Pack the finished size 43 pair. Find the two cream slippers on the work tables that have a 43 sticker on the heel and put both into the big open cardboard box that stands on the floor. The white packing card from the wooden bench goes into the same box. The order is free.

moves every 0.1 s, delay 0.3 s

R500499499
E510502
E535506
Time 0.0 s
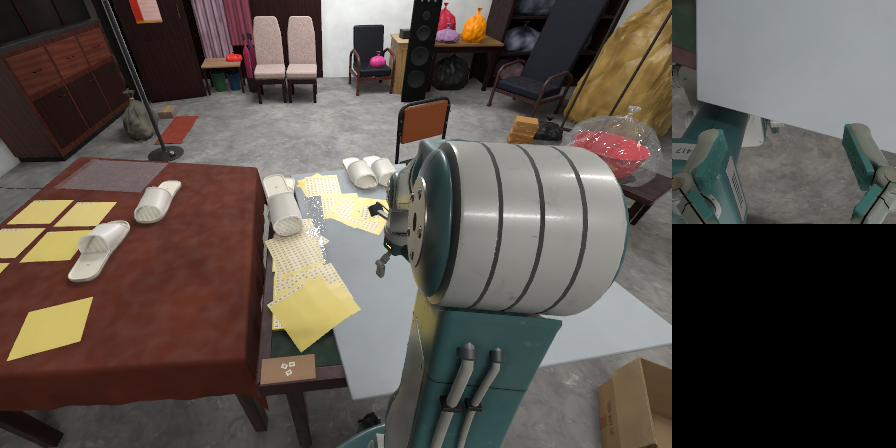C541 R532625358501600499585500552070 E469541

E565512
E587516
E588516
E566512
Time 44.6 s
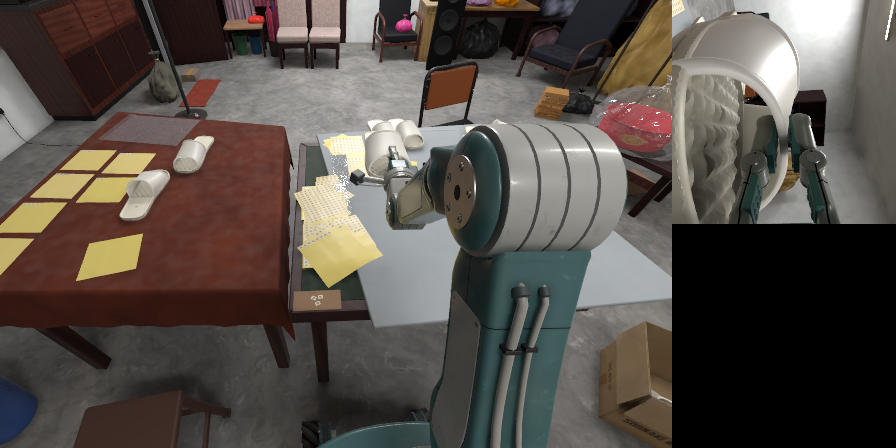C546 R532599406498500600500400500007 E494546

B482478500
B488486500
R498498498 B494493500
B499495498
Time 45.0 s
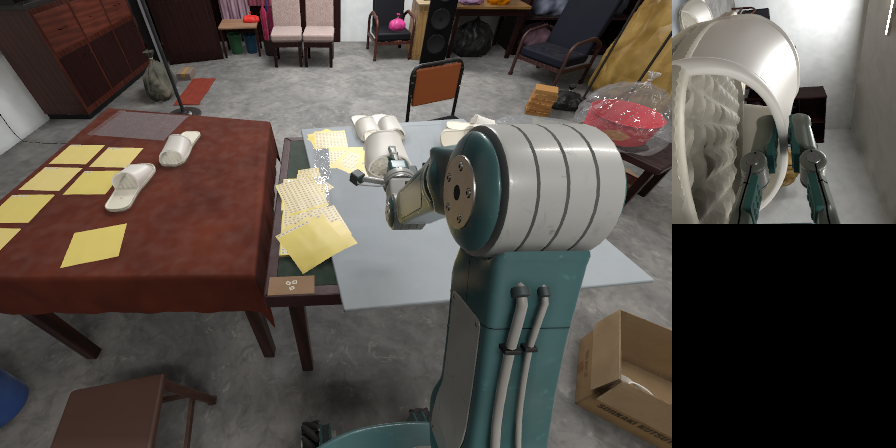C546 R532599406498500600500400500007 E494546

B499489494
B496479488
B493468483
B491458478
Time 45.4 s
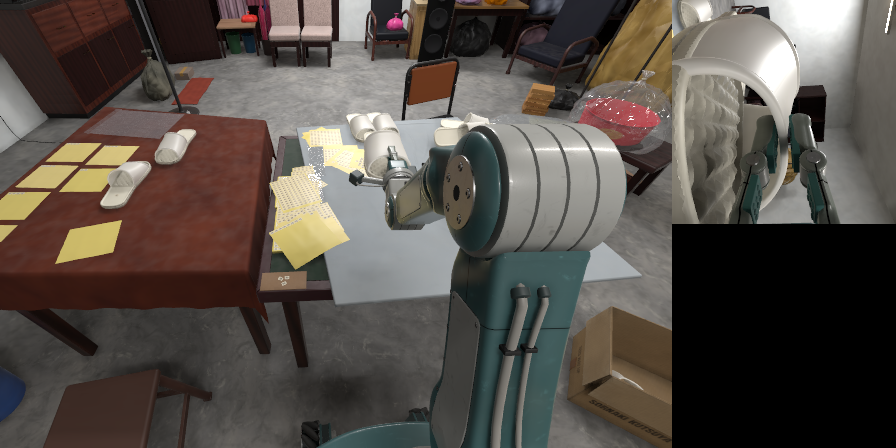C546 R532599406498500600500400500007 E494546

B490451474
B488446470
B487442467
B486438465
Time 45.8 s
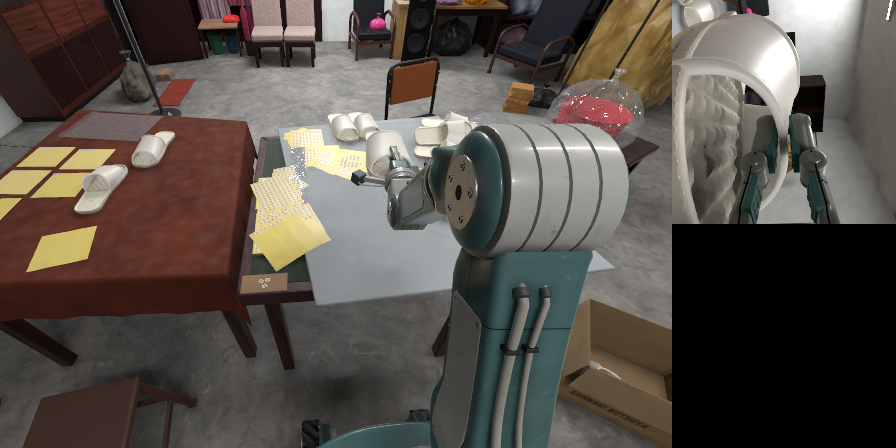C546 R534599406498500600499400500007 E494546

B485435464
B485433463
B485433462
B485435463
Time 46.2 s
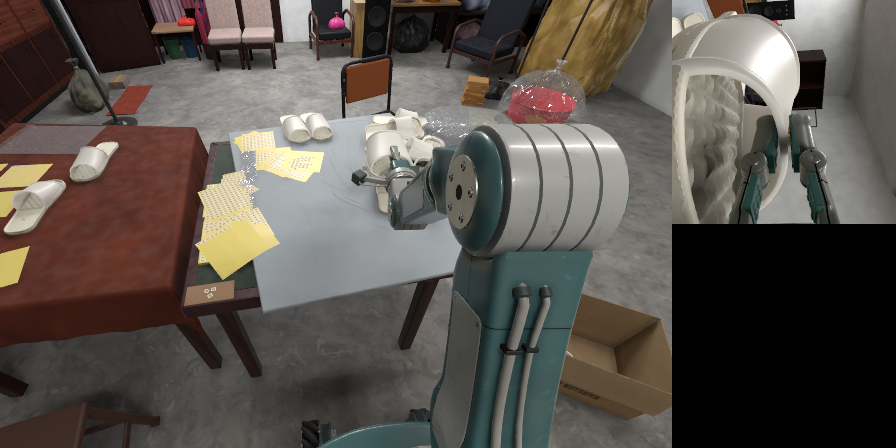C546 R534599406498500600500400500007 E494546

R500498499 B486438465
B487442468
B488448471
B490454474
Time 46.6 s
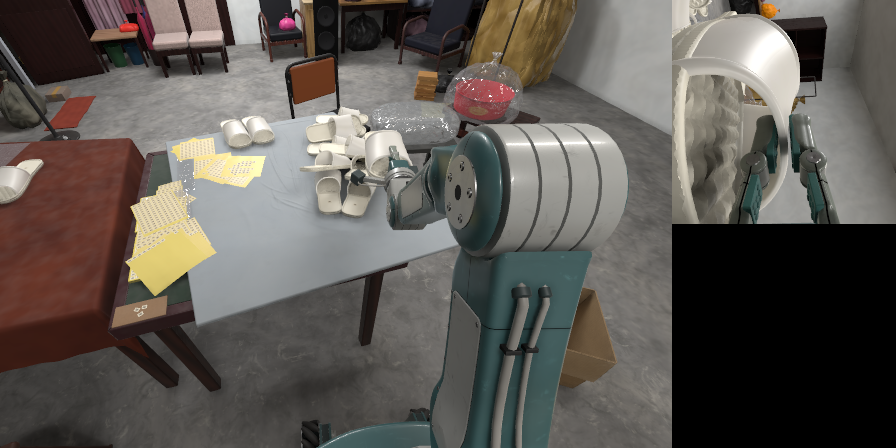C546 R533599406498500600500400500007 E494546

B492462478
B494471484
B496481489
B498490494
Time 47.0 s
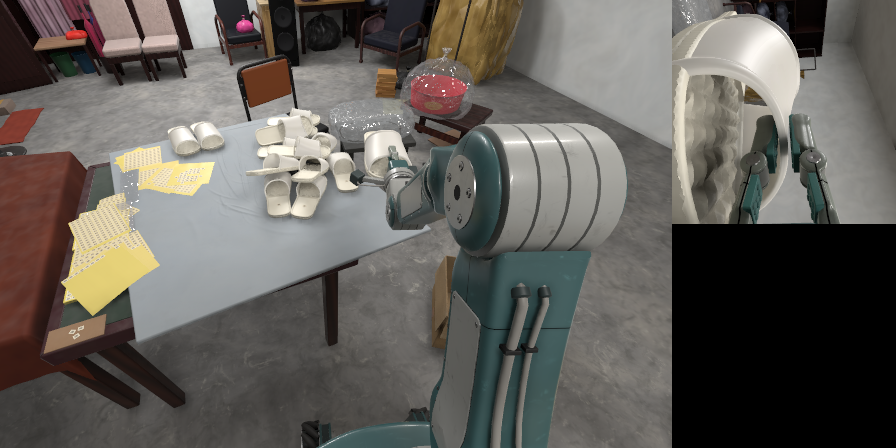C546 R532599406498500600500400500007 E494546

B501495497
B505493497
B510485494
B515475490
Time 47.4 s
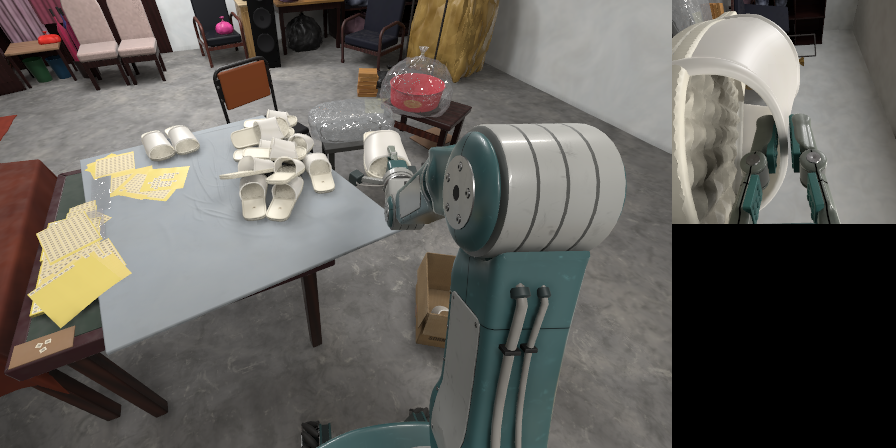C546 R531599406498500600500400500007 E494546

B520466486
B524460483
B527456481
B530452479
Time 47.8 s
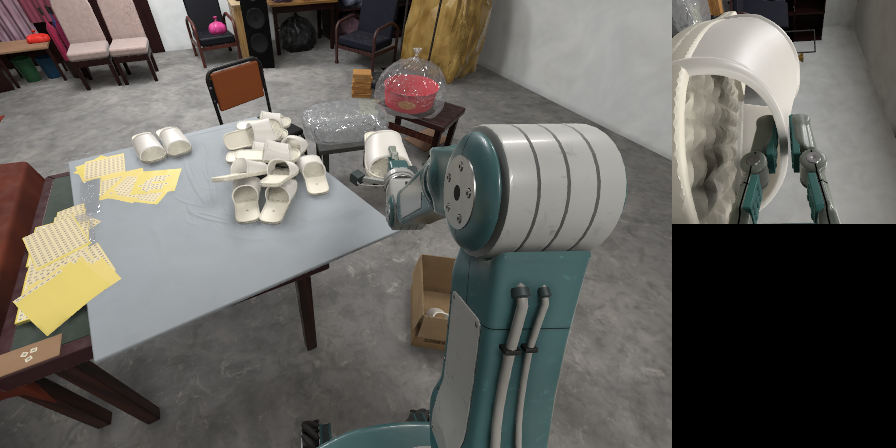C545 R533599406498500600499400500007 E494546

B532448477
B534444475
B535441474
B536440474
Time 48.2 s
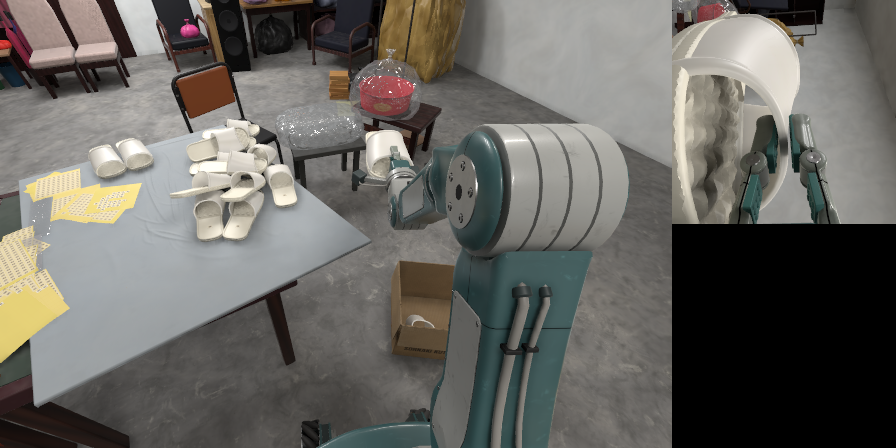C545 R534599406498500600500400500007 E494546

B536440474
B536442474
B534444475
B532447476
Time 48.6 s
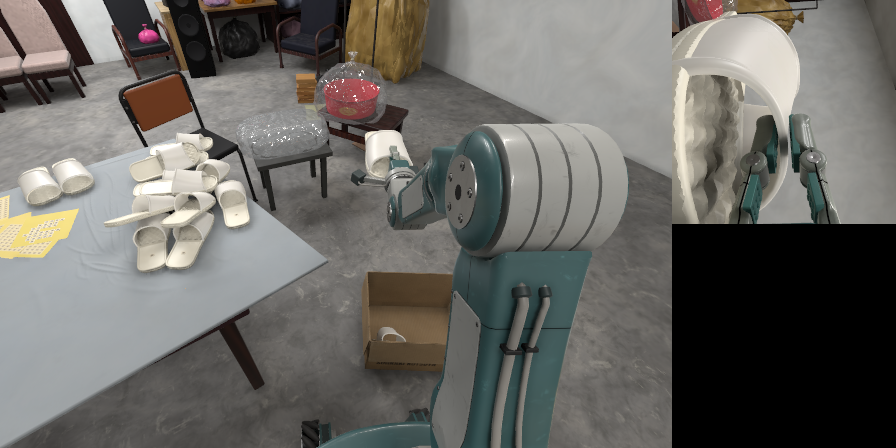C546 R533599406498500600500400500007 E494546

B529451478
B527457481
B523463484
B519470486
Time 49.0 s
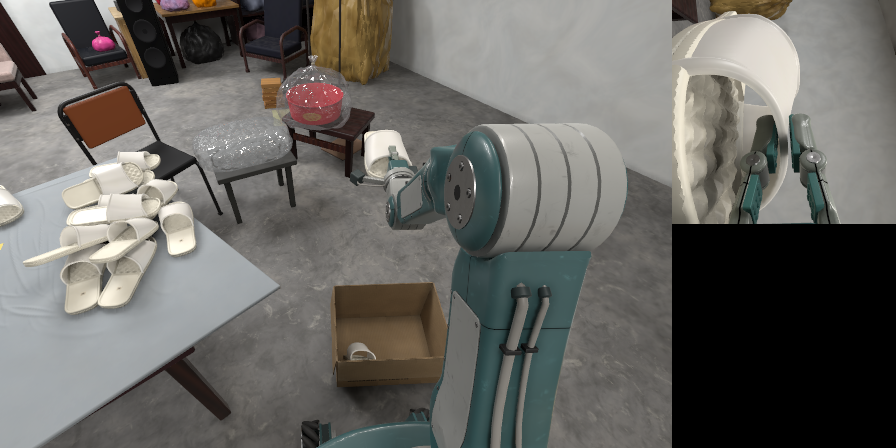C546 R532599406498500600500400500007 E494546

B514477489
B509485493
B505493497
hold
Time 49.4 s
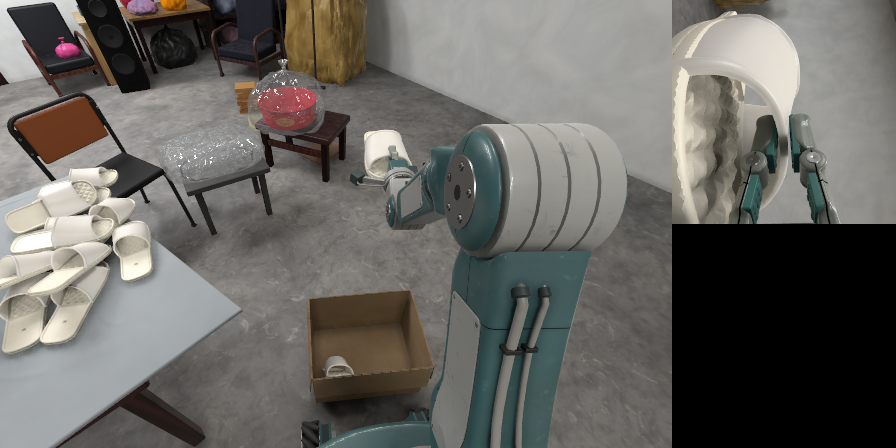C546 R532599406498500600500400500007 E494546

hold
hold
hold
hold
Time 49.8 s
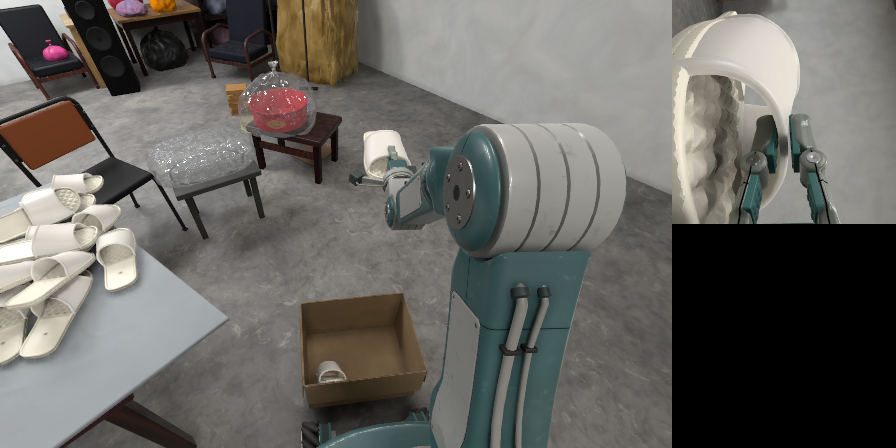C546 R532599406498500600500400500007 E494546

hold
hold
R499513494496500500500
R498531488491499500500
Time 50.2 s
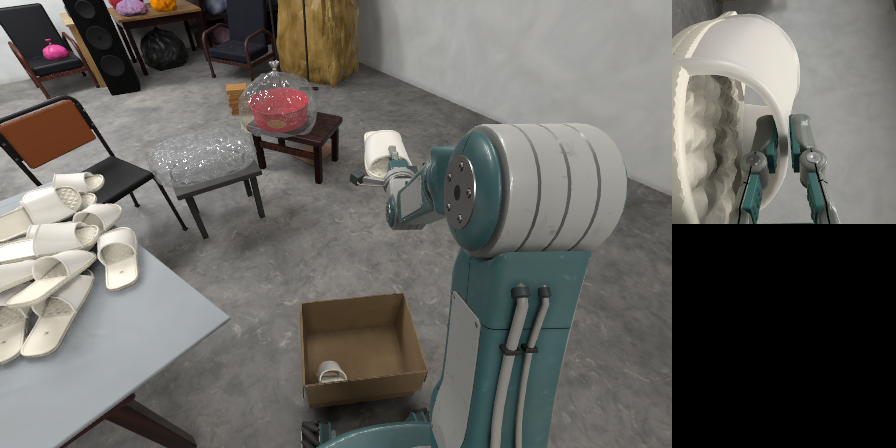C546 R533599406498500600500400500007 E494546

R497546484487499500500
R496555481484499500500
R495559479483499499500
R496559479483499499500
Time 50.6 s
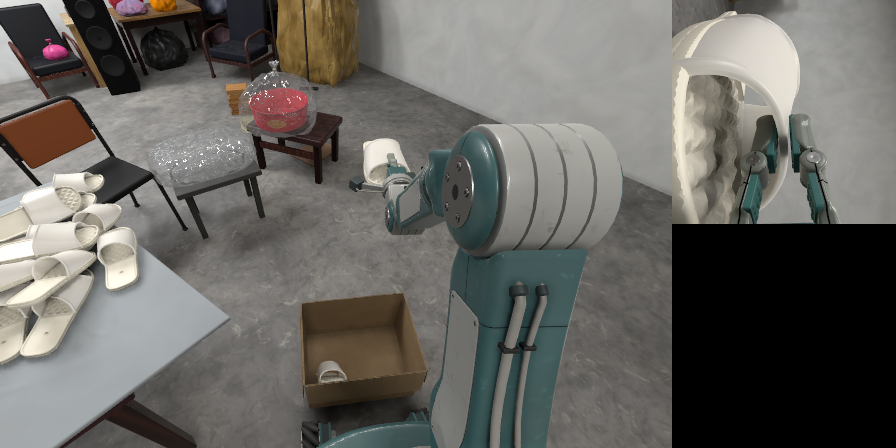C546 R532606404498507600500400507007 E494546

R496559479483499500500
R495560479483499500500
R495559479483499499500
R496559478483499499500
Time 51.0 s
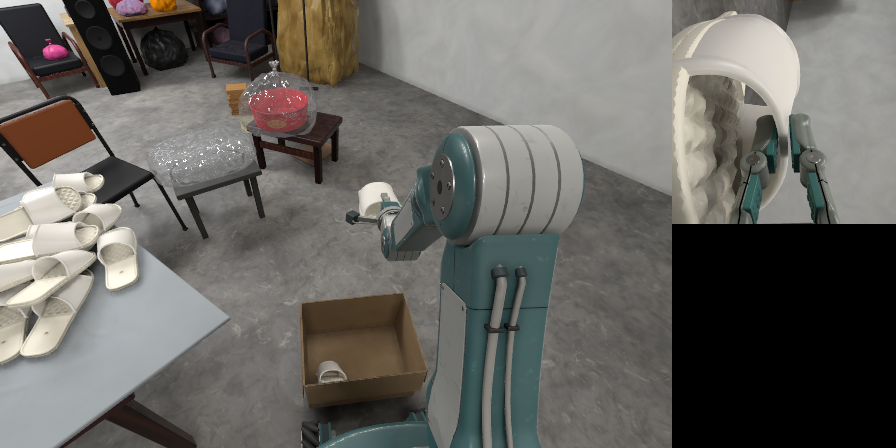C546 R530631396497531595498405531007 E494546

R496559478484499499500
R496559479484498499500
R496559481485498499500
R496559482485499499500
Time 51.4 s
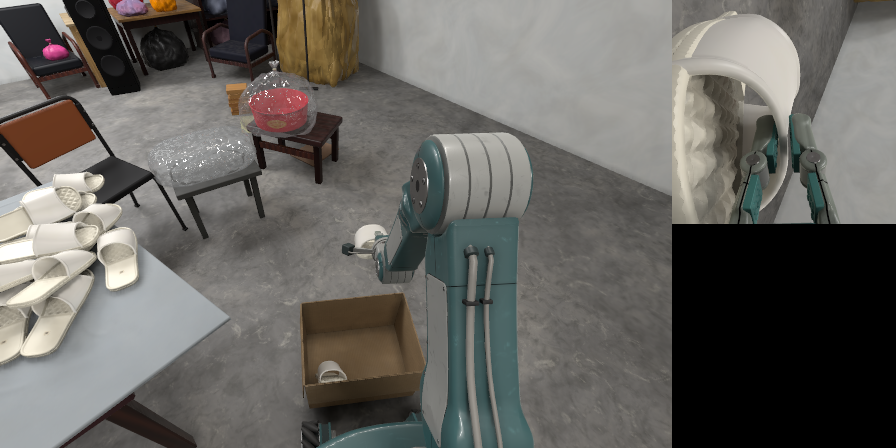C546 R528658387496554584497416554007 E494546

R497559483486499499500
R497560484487499499500
R498560485488499499500
R498560487490499499500
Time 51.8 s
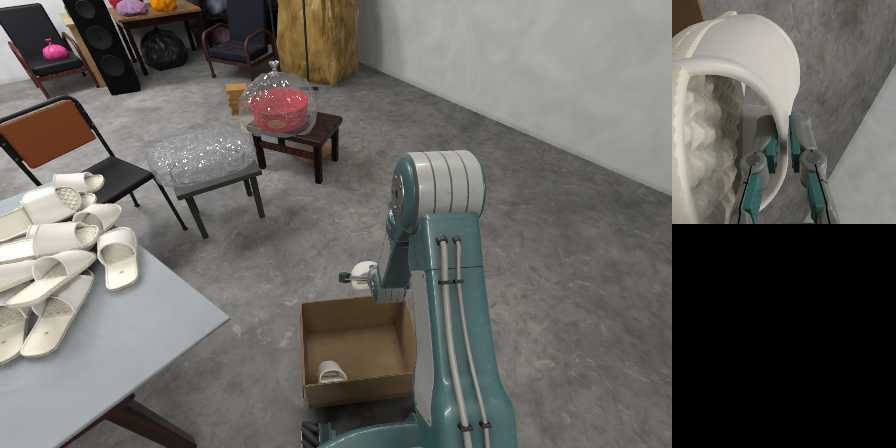C546 R526684379495572569495431572007 E494546

R499560489491500500500
R499560491492500500500
R500560493493500499500
R500560494494500499500
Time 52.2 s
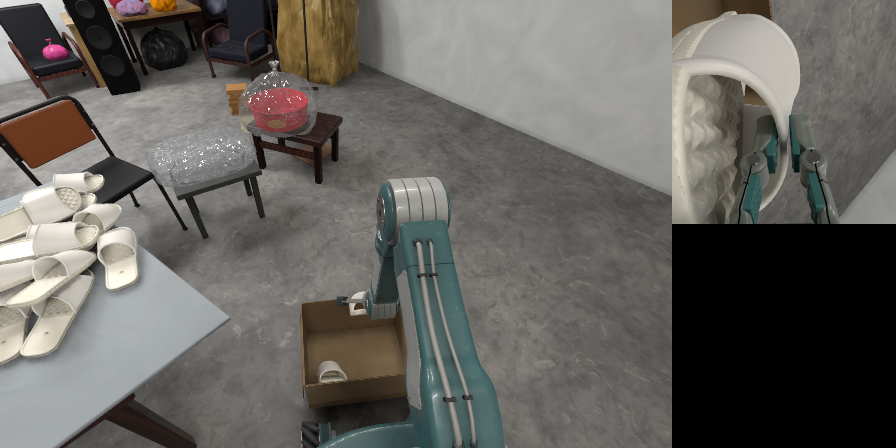C546 R525711373495583555492445583007 E494546

R500561495495499500500
R500560496497499500500
R501560497498500500500
R501560498
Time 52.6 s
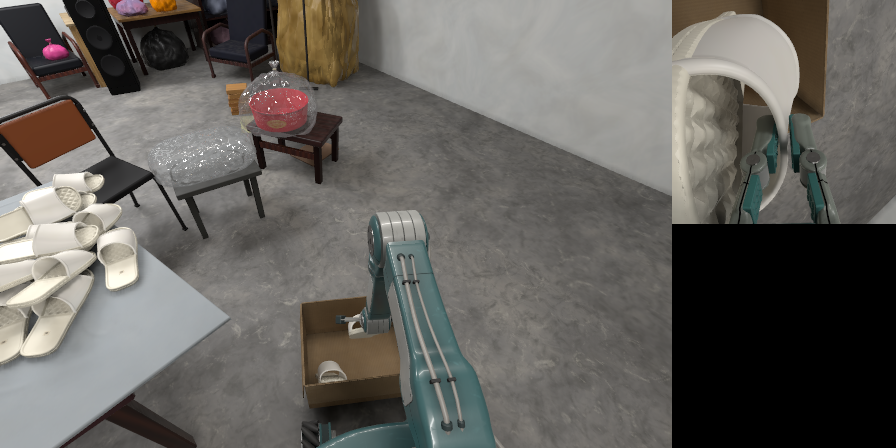C546 R524739370496589546492454589006 E494546

R501561498
R501559497501500500500
R501552498
R500544499501500500500
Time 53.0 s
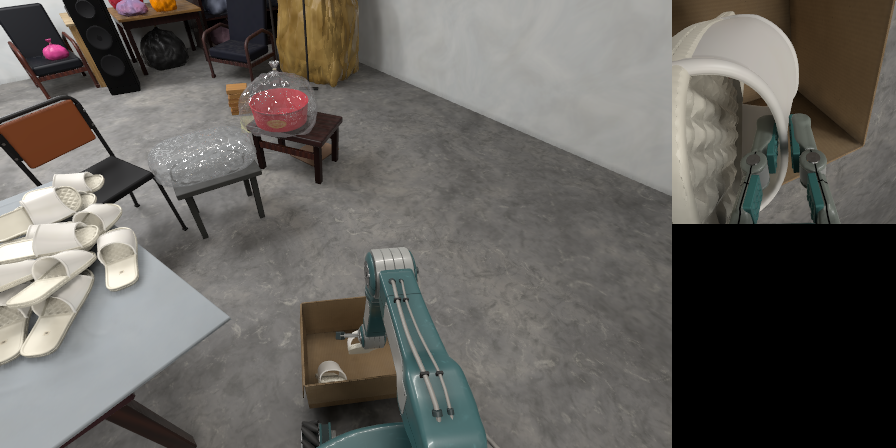C546 R524766368496590542492457590006 E494546

R500533500
R500523500501500500500
R500510501
R500501500
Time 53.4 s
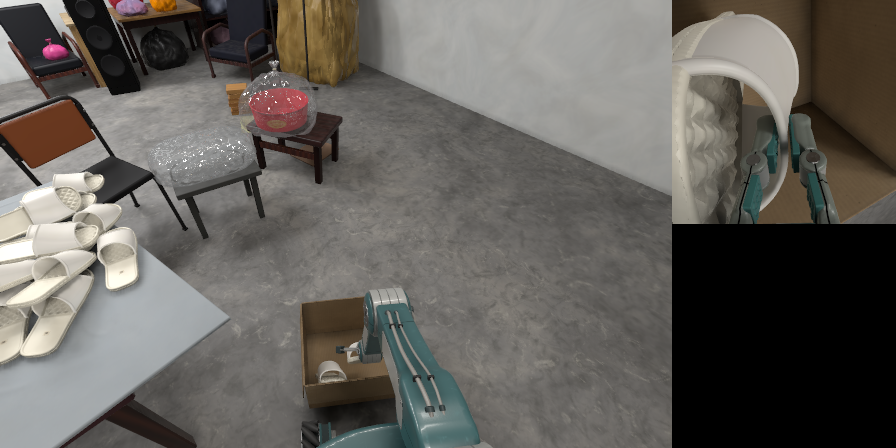C546 R524790368496590543491457590006 E494546

hold
hold
hold
hold
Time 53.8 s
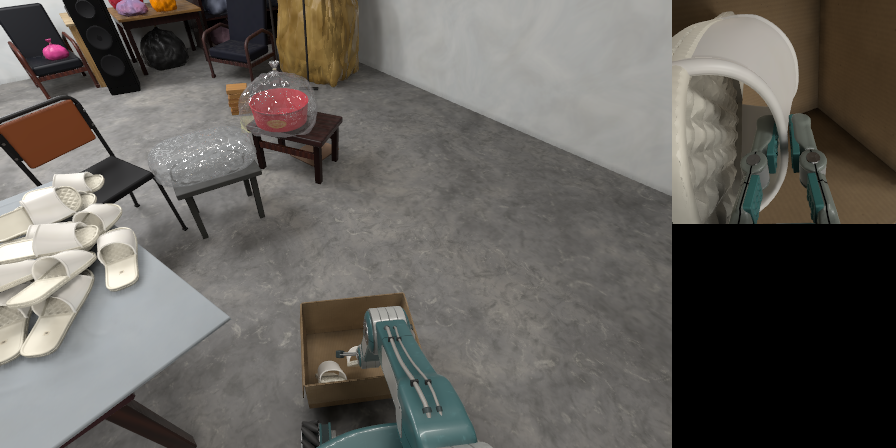C546 R524797367496590544491456589006 E494546

R500499500
R500499501
hold
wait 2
R500498500500500500540
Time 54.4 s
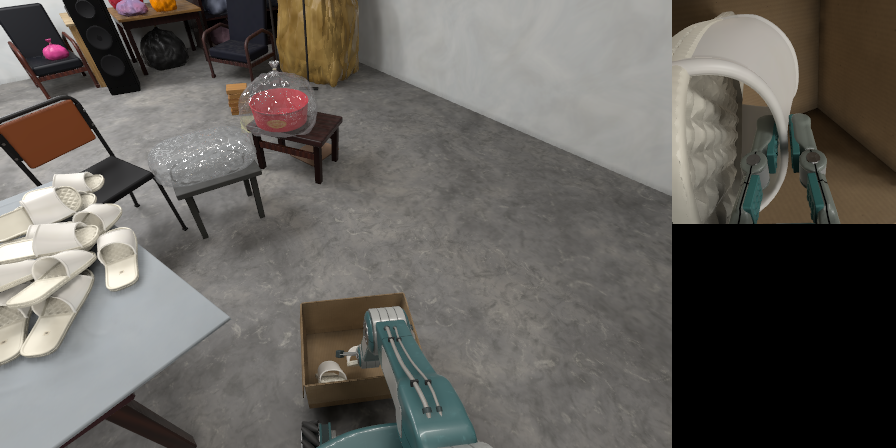C546 R524797368496590544491456589006 E494546

R500498500500500500540
R500498500500500501540
R500499499500500501540
R501499499500500500539
hold
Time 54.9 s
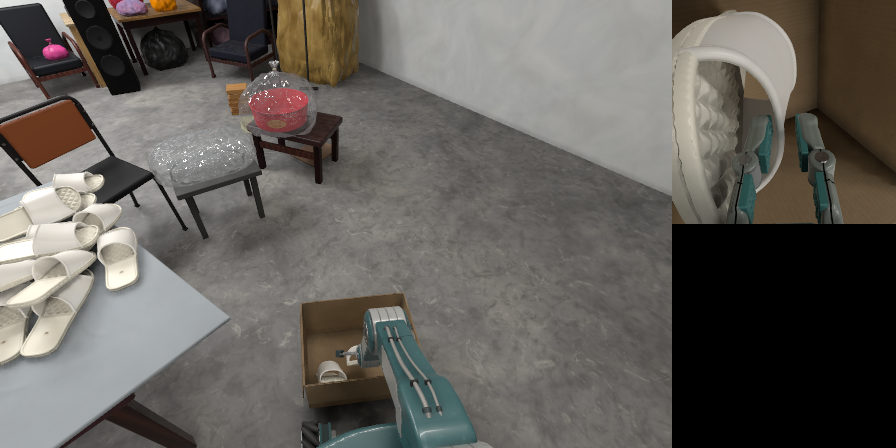C546 R524797368496590544491456589022 E494546

R500498500
hold
hold
hold
